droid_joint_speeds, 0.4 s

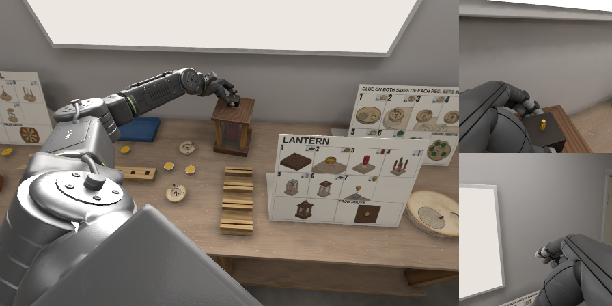R joints 113 59 -56 98 -91 71 -113, 508 -215 745, 37 69 -62, 92 -19 33, 81, tips 13 -10 103, 18 89 104, 3 89 105, -11 90 102, -24 88 86. L joints 39 65 -44 71 98 -31 26, 618 435 231, 32 -62 -72, -89 -46 0, 35, tips 13 -13 104, 21 -61 105, 5 -61 105, -8 -36 47, -18 -35 43. Torso joints 941. Base. Head 39 51. Camera 113 48 706, 49 39 -78, 62 -78 0

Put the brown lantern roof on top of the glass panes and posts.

[0.00, 0.00, 0.00, 0.00, 0.00, 0.00, 0.00, 0.00, 0.000, 0.000, 0.000, 0.000, 0.000, 0.000, 0.000, 0.000, 0.000, 0.000, 0.000, 0.000, 0.000, 0.000, 0.000, 0.00, -0.01, 0.00, -0.02, 0.00, 0.00, -0.01, 0.48, -0.007, 0.055, 0.008, 0.004, -0.031, 0.005, 0.001, -0.031, 0.008, 0.000, 0.000, 0.000, 0.000, 0.000, 0.000, 0.000, 0.000, 0.000, 0.000, 0.00, 0.00]
